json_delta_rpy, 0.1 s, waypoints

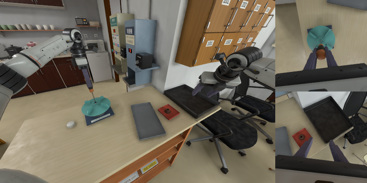R 682 -140 230, 49 8 -87, 16 -99 0, 66. L 504 508 250, 0 1 -100, -59 -80 -1, 28. Base. Camera 151 33 531, 77 32 -56, 38 -92 0

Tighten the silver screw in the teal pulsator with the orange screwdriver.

{"right": {"position": {"x": 0.5, "y": 0.5, "z": -0.4}}, "left": {"position": {"x": 0.2, "y": 1.6, "z": -5.0}, "rotation": {"roll": -0.7, "pitch": 0.0, "yaw": -38.3}, "grip": 0.14}}
